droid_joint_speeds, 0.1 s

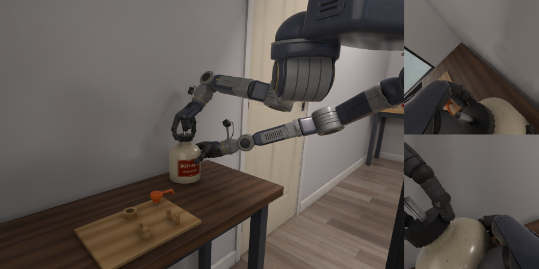R joints -16 59 -82 35 74 2 66, 591 280 90, -5 91 -40, 100 5 0, 96, tips 15 -20 119, 21 113 120, 4 112 123, -12 110 120, -28 103 103. L joints -28 79 74 53 -107 -90 79, 589 301 180, 0 -1 -100, 24 -97 1, 55, tips 16 -12 124, 24 -82 126, 6 -81 125, -10 -43 56, -22 -42 51. Torso joints 576. Base. Camera -332 590 415, 91 -36 -23, -36 -93 1

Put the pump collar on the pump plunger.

[0.00, 0.00, -0.01, 0.00, 0.00, 0.01, 0.01, 0.00, 0.000, 0.000, 0.000, 0.000, 0.000, 0.000, 0.000, 0.000, 0.000, 0.000, 0.000, 0.000, 0.000, 0.000, 0.000, -0.50, -0.13, 0.22, 1.16, 0.76, 1.17, -2.31, 0.58, 0.000, 0.000, 0.000, 0.000, 0.000, 0.000, 0.000, 0.000, 0.000, 0.000, 0.000, 0.000, 0.000, 0.000, 0.000, 0.001, 0.000, 0.000, 0.00]
